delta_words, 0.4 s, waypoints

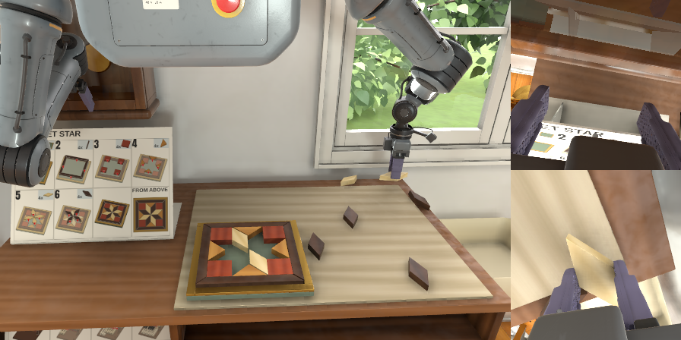R 450 524 1103, 1 100 0, 18 0 98, 37. L -496 272 990, -2 83 56, 100 0 5, 94. Base. Camera 595, 0 42 91, 100 0 0

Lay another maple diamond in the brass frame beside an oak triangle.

R left 127 up 6 near 103 ccw 4 close 8 L right 0 B500500500
